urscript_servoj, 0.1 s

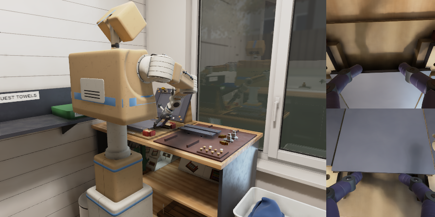R joints 75 -7 -102 52 -40 13 150, 429 113 910, -1 61 -79, 100 1 0, 60, tips 0 -39 146, 0 38 147. L joints 83 50 -101 65 -68 17 -72, 430 404 910, 0 -27 -96, 100 2 0, 60, tips 0 38 146, 0 -38 147. Torso joints 586. Base. Camera -617 -852 1310, 74 65 -19, 66 -75 0
servoj([1.3087, -0.1159, -1.7738, 0.9040, -0.7058, 0.2328, 2.6231]) # right
rq_move(134) # right
set_thumb([0.000, -0.039, 0.146]) # right
set_index([0.000, 0.038, 0.147]) # right
servoj([1.4475, 0.8692, -1.7666, 1.1290, -1.1852, 0.3053, -1.2602]) # left
rq_move(133) # left
set_thumb([0.000, 0.038, 0.146]) # left
set_index([0.000, -0.038, 0.147]) # left
set_torso([0.586])
set_base([0.000, 0.000, 0.0000])

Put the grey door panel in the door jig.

servoj([1.3085, -0.1310, -1.7748, 0.8960, -0.7062, 0.2268, 2.6266]) # right
rq_move(130) # right
set_index([0.000, 0.039, 0.147]) # right
servoj([1.4366, 0.8717, -1.7637, 1.1277, -1.1725, 0.3152, -1.2679]) # left
rq_move(134) # left
set_index([0.000, -0.037, 0.147]) # left
set_base([0.000, 0.000, 0.0002])
